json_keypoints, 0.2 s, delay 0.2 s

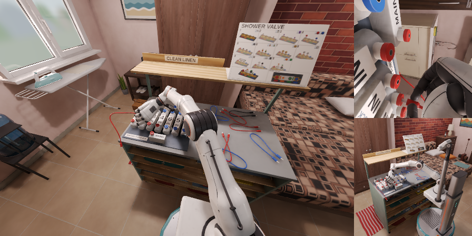R 541 582 960, 6 81 -58, -100 7 0, 0, tips 25 52 154, 26 79 156, 9 64 89, -14 61 79, -31 60 72. Base. Head 14 43. Camera 22 178 1541, 71 17 -69, 23 -97 0
{"arm": {"points": [533.8, 484.9, 1029.7, 551.0, 581.5, 960.0, 531.0, 582.9, 959.9], "thumb": [24.6, 52.0, 154.1], "index": [26.0, 78.9, 156.5], "middle": [9.4, 64.0, 89.3], "ring": [-14.1, 61.2, 79.5], "little": [-31.3, 59.8, 71.9]}, "base": [0.0, 0.0, 0.000], "head": [0.236, 0.757]}

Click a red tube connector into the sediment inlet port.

{"arm": {"points": [534.1, 480.4, 1025.5, 551.1, 576.8, 955.4, 531.1, 578.2, 955.4], "thumb": [29.1, 73.5, 142.1], "index": [30.0, 60.0, 145.5], "middle": [9.4, 64.1, 89.3], "ring": [-14.3, 61.4, 79.4], "little": [-30.9, 59.8, 71.7]}, "base": [0.0, -0.3, 0.000]}
